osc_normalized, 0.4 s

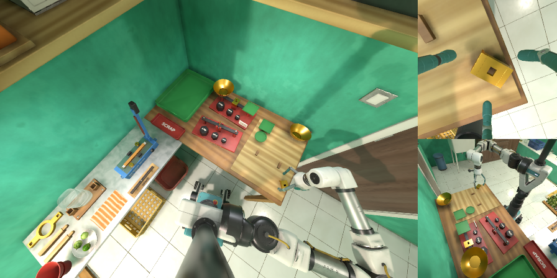R 313 -421 56, 0 0 -100, -96 -30 0, 100, tips 0 -57 199, 48 28 199, -49 28 200. Camera 118 4 935, 37 11 -92, 26 -96 -1

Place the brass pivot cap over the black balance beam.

[-0.002, 0.002, -0.071, -0.012, -0.002, 0.014, 0.07, 0.000, 0.067, 0.000, -0.062, -0.033, 0.001, 0.060, -0.029, 0.001]
